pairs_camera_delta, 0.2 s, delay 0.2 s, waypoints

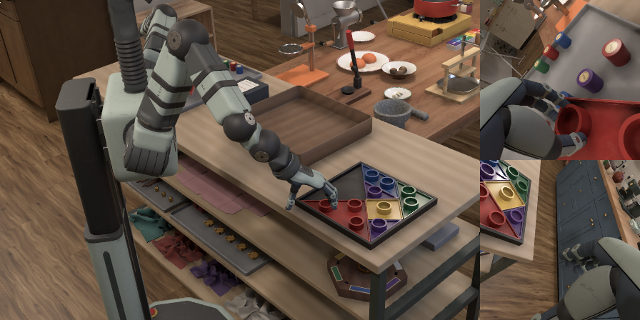R 161 100 1388, 8 84 53, 99 -13 4, 81, tips 13 -10 103, 18 89 104, 3 90 105, -11 90 102. L -206 -340 2401, 11 83 55, -67 47 -58, 30, tips 16 -22 105, 22 -66 106, 2 -63 105, -8 -34 56. Base. Camera 1039, -9 -84 -53

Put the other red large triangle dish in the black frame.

R: position x=+1 y=+1 z=-1 rotation rx=+0.1 ry=+0.0 rz=+0.0 | L: position x=+40 y=-20 z=-52 rotation rx=-0.1 ry=+0.4 rz=+0.2 grip=-14 thumb thumb_x=+2 thumb_y=-28 thumb_z=-10 index index_x=-2 index_y=+14 index_z=-3 middle middle_x=+1 middle_y=+12 middle_z=-4 ring ring_x=+0 ring_y=+0 ring_z=+0 | base forward=+0 left=+0 turn_left=+0.0
